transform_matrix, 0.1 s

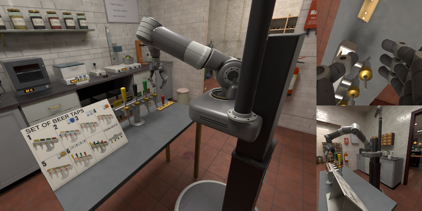R 624 -112 1053, -2 0 -100, -87 -50 2, 42, tips 0 -34 175, 30 31 178, 0 31 178, -30 32 178. Base. Camera -190 668 1392, 66 -62 -42, -70 -71 -6
matrix: 0.498 -0.867 -0.019 0.624 -0.867 -0.498 -0.002 -0.112 -0.007 0.017 -1.000 1.053; gripper: 0.042; thumb: 0.000 -0.034 0.175; index: 0.030 0.031 0.178; middle: 0.000 0.031 0.178; ring: -0.030 0.032 0.178
base: 0.000 0.000 0.000

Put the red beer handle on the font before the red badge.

matrix: 0.499 -0.866 -0.017 0.647 -0.866 -0.499 -0.016 -0.149 0.005 0.023 -1.000 1.027
